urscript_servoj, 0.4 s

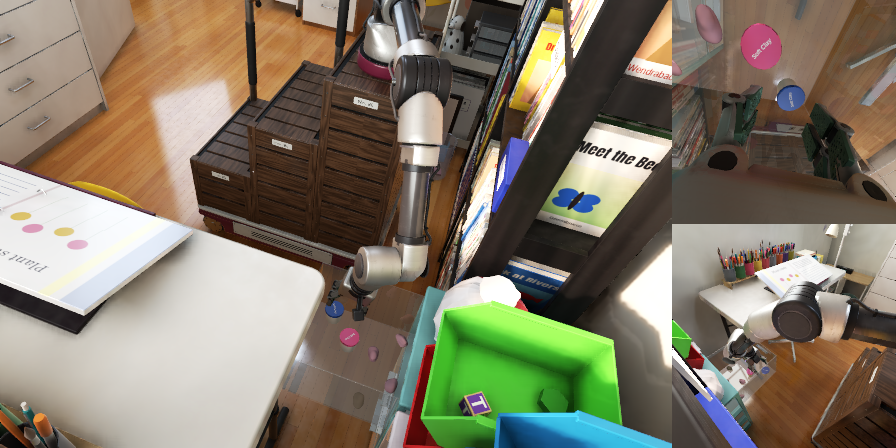R joints 70 86 59 -11 50 -152, 377 -705 528, -22 19 -96, -98 -1 22, 64. Camera 473 -1341 1492, -16 67 -73, 94 33 9
servoj([1.2236, 1.4970, 1.0250, -0.1854, 0.8814, -2.6494])
rq_move(108)

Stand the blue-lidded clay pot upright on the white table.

servoj([1.2371, 1.5291, 1.0152, -0.1879, 0.8635, -2.6683])
